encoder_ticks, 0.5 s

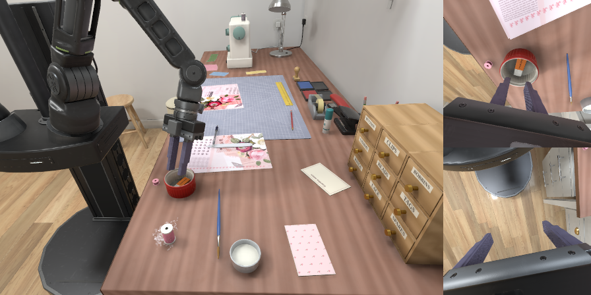R joints -51 21 -7 95 -12 78 48, 387 55 1055, 0 0 -100, 0 100 0, 110. L joints 57 1 -25 125 28 49 -136, 204 494 841, 37 -24 -90, 54 84 0, 32. Torso joints 510. Camera 752 678 1277, -83 -8 -56, -5 100 -6
1471,2291,1966,3131,1912,2935,2590,110,2698,2054,1767,3475,2367,2607,502,32,510

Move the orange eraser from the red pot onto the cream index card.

1471,2291,1966,3132,1912,2935,2590,110,2710,2133,1766,3473,2437,2565,415,32,510
